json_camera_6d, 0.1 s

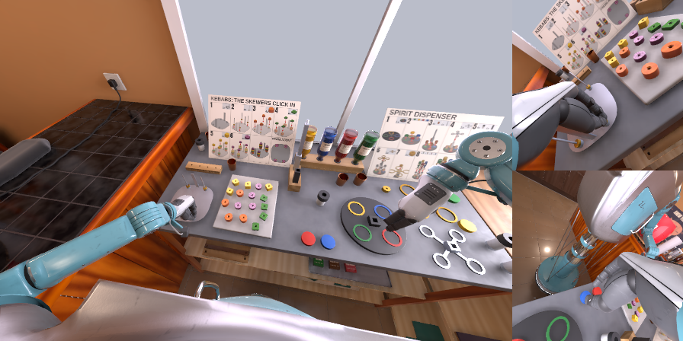R 356 138 438, 0 66 75, -89 35 -31, 10, tips 15 29 124, 16 65 125, 6 44 74. L -238 169 634, 1 65 76, -15 75 -64, 0, tips 15 -43 124, 21 -51 125, 4 -48 124. Base. Head 9 49. Camera 622, 0 -66 -75
{"right": {"position": [0.356, 0.138, 0.438], "rotation": [0.463, 0.665, -0.586, -0.886, 0.348, -0.305], "gripper": 0.010, "thumb": [0.015, 0.029, 0.124], "index": [0.016, 0.065, 0.125], "middle": [0.006, 0.044, 0.074]}, "left": {"position": [-0.238, 0.169, 0.634], "rotation": [0.989, 0.109, -0.100, -0.147, 0.754, -0.640], "gripper": 0.000, "thumb": [0.015, -0.043, 0.124], "index": [0.021, -0.051, 0.125], "middle": [0.004, -0.048, 0.124]}, "base": [0.000, 0.000, 0.000], "head": [0.149, 0.849]}

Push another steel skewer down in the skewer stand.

{"right": {"position": [0.356, 0.138, 0.438], "rotation": [0.463, 0.665, -0.586, -0.886, 0.349, -0.305], "gripper": 0.010, "thumb": [0.014, 0.029, 0.125], "index": [0.015, 0.065, 0.126], "middle": [0.006, 0.044, 0.074]}, "left": {"position": [-0.238, 0.171, 0.634], "rotation": [0.989, 0.109, -0.098, -0.147, 0.741, -0.655], "gripper": 0.000, "thumb": [0.017, -0.054, 0.120], "index": [0.020, -0.043, 0.122], "middle": [0.004, -0.047, 0.123]}, "base": [0.000, 0.000, 0.000], "head": [0.151, 0.850]}
